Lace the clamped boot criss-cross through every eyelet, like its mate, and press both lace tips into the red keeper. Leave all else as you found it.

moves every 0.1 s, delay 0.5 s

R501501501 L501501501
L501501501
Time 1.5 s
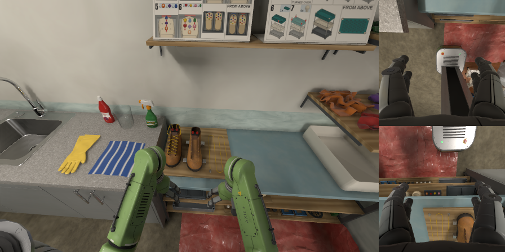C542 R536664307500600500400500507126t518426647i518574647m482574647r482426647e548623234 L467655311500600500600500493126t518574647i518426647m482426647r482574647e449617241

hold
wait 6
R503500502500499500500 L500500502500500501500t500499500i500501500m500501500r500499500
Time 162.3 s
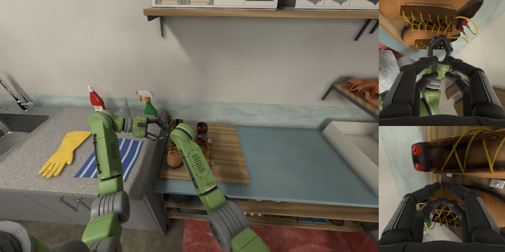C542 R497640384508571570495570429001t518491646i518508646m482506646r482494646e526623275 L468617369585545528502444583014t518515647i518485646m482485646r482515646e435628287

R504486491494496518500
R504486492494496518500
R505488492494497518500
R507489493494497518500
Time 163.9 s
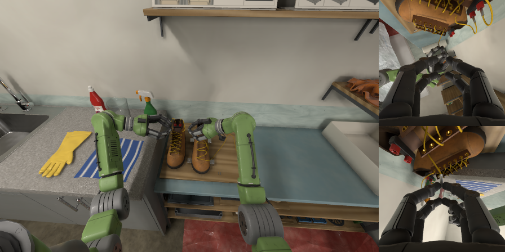C542 R502619372427553543462519410001t518491646i518508646m482506646r482494646e548620275 L474610367595527517493467594014t518515647i518485646m482485646r482515646e435626290

R509492493495497518500 L511489496488501486500
R509491493495497518500 L512490496487501486500
R509492492495496518500 L513490495487501486500
R508492492495496518500 L515492495488501486500
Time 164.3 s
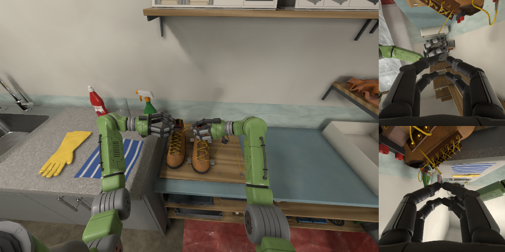C542 R505615369413535535463502407001t518491646i518508646m482506646r482494646e552621275 L478604366599509511490488599014t518515647i518485646m482485646r482515646e436627289

R508491493495497518500 L517494494488502486500
R508492493494497518500e501501498 L519498494488502486500e503506495
R509492493495496518500 L521503494489501487500
R509492492495496518500t500508496i500492497 L523507493490500489500
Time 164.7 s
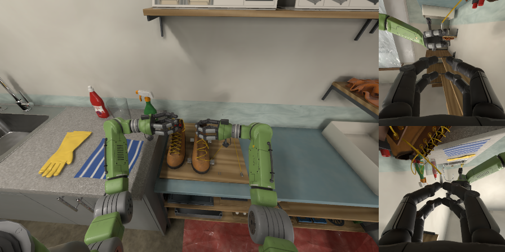C542 R508611366405513529469486406001t518491646i518508646m482506646r482494646e555622274 L483599364599491509492509599014t518515647i518485646m482485646r482515646e438629287

R508492492495497518500 L523508493491501491500
R507491492495497518500 L521509494493501492500
R507492493495496518500 L520510494494501492500
R506494495496497514500 L516508495495500494500
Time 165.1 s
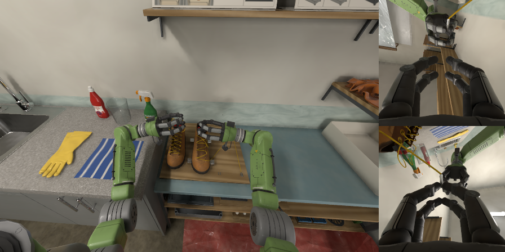C542 R511607363404490524480472406001t518491646i518508646m482506646r482494646e556624273 L490599362596473510498527596014t518515647i518485646m482485646r482515646e443634282

R504497497498499507500 L508503497497500497500
hold
L501500499
hold
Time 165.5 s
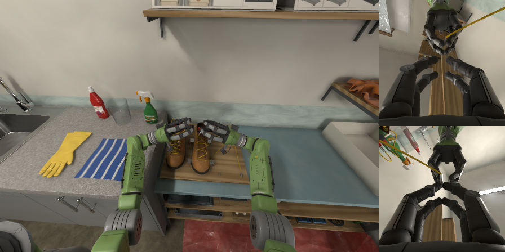C542 R514602360408467521493461408001t518492646i518509646m482506646r482494646e556627271 L499602360592463513503538592014t518515647i518485646m482485646r482515646e447637276

Rt500506497i500491496
hold
hold
Re498505501 L506502497e500506500
L511505496
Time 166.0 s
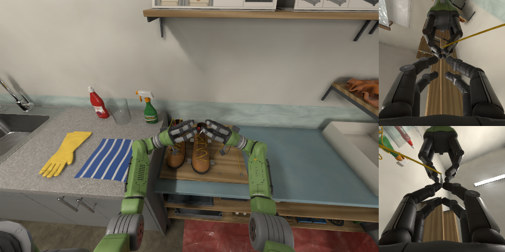C542 R515601360410461521496459409001t518492646i518509646m482506646r482494646e556628271 L501603360591461514504541591014t518515647i518485646m482485646r482515646e448638275

R501500499 L513506495
L512505495
L508504497
hold
L501501499
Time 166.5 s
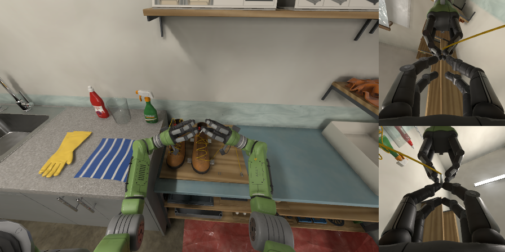C542 R515600360410461521496459409001t518492646i518509646m482506646r482494646e556628271 L503602359591461514504541591014t518515647i518485646m482485646r482515646e448638274

hold
hold
hold
Lt500495500i500504500m500505500r500496500
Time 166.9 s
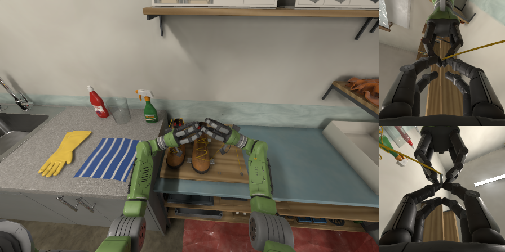C542 R515600360410461521496459409001t518492646i518509646m482506646r482494646e556628271 L506604358591461514504541591014t518515647i518485646m482485646r482515646e449639273

hold
Lt500495500i500505500m500505500r500496500
Lt500495500i500505500m500505500r500496500
Lt500495500i500505500m500505500r500496500
Lt500500499i500502500m500505500r500496500
Lt500501499i500500499m500505500r500495500
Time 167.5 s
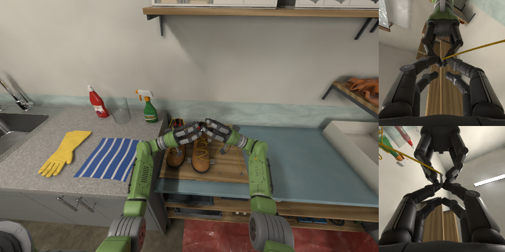C542 R515600360410461521496459409001t518492646i518509646m482506646r482494646e556628271 L506604358591461514504541591008t518511647i518487646m482488647r482512646e449639273

Li500500499m500506500r500495500
Lr500494500
Lm500506499r500493499
Lt500498499i500504499m500507497r500494497
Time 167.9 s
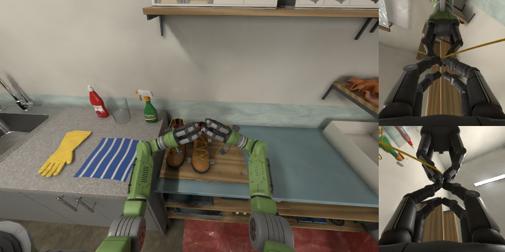C542 R515600360410461521496459409001t518492646i518509646m482506646r482494646e556628271 L506604358591461514504541591002t518508647i518490647m482493647r482508646e449639273

Lt500494498i500509497m500513494r500489494
Lr500489494
Lt500494498i500508497m500512494
hold
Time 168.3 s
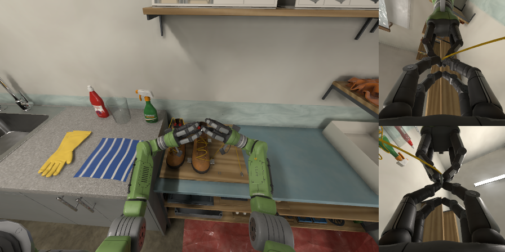C542 R515600360410461521496459409001t518492646i518509646m482506646r482494646e556628271 L506604358591461514504541591004t518510646i518490646m482494649r482507649e449639273

hold
Rt500503499i500495498m500496498r500504498 Lr500488495
Rt500499500i500499500m500499500r500501500
Ri500501500m500501500r500499500
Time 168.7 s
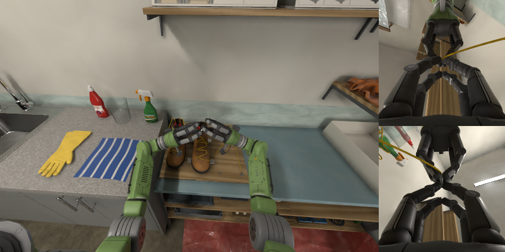C542 R515600360410461521496459409001t518492646i518509646m482506646r482494646e556628271 L506604358591461514504541591001t518509646i518491646m482496648r482507648e449639273

Rt500499500i500502500m500502500r500498500
Rt500498500i500502500m500502500r500498500
Rt500497500i500503500m500503500r500497500
Rt500497500i500504500m500504500r500496500
Rm500505500r500495500
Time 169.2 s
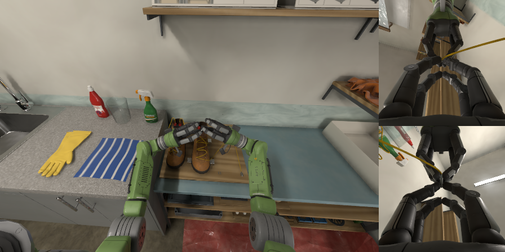C542 R515600360410461521496459409003t518490646i518509647m482507646r482493646e556628271 L506604358591461514504541591001t518509646i518491646m482496648r482507648e449639273

Rt500498500m500505500r500496500
hold
hold
Rr500499501
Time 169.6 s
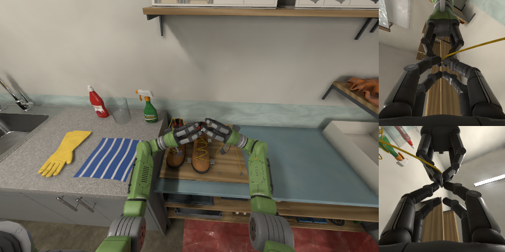C542 R515600360410461521496459409009t518487646i518512647m482510646r482490646e556628271 L506604358591461514504541591001t518509646i518491646m482496648r482507648e449639273

hold
Rr500499500
hold
R506503497 L498497503500499501500t500492496i500512494m500516491r500484492
R514507495 L492491511500497503500t500489495i500516492m500520489r500481490
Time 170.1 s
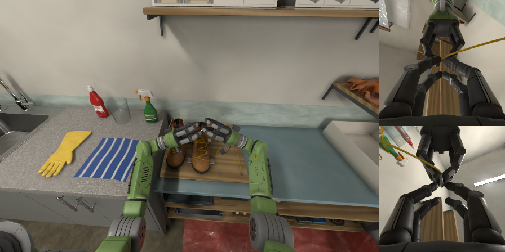C542 R515600360410461521496459409013t518485646i518515647m482514646r482485647e556628271 L506604358591461514504541591001t518509646i518491646m482496648r482507648e449639273

R521510496503500497500 L486485520499495505500r500480490
R525510498507500491500 L481481527498494506500
R525508500510501487500 L477478532498492507500
R521505502512501485500 L476476533499492507500
R518503503512501484500 L478477530499493507500
R518503503512501484500 L480480528498493506500
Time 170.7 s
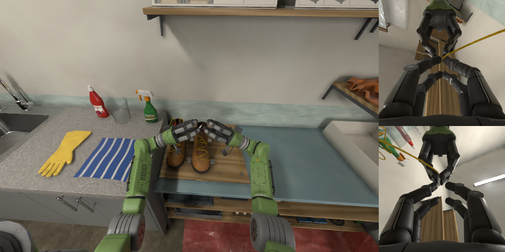C542 R520602358410463521495460408013t518485646i518515647m482515646r482485646e557628271 L502600363592464517499541591000t518508646i518492646m482496647r482507647e448637277

R518503502512501484500 L483484523499494504500
R518503502512501484500 L487487518
R518503502512501484500 L490490514499498501500
R518503502512501484500 L492491511499499501500
